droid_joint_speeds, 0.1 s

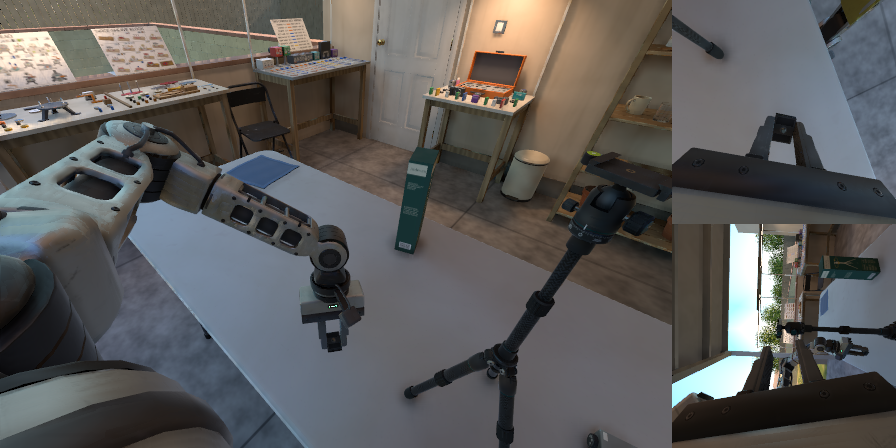R joints 1 76 7 131 -34 31 17, 380 -158 498, 40 92 0, 25 -11 -96, 32. L joints 82 58 -118 107 88 -56 94, 351 250 98, -13 -15 -98, -73 68 -1, 27. Torso joints 477. Base. Camera 108 54 623, 62 49 -61, 62 -79 0

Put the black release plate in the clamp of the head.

[0.50, -0.36, -0.26, 0.02, -0.74, 0.15, -1.23, 0.71, 0.68, 0.04, 0.02, 0.51, 0.30, -0.42, 0.48, 0.82, -0.021, 0.000, 0.000, 0.00]
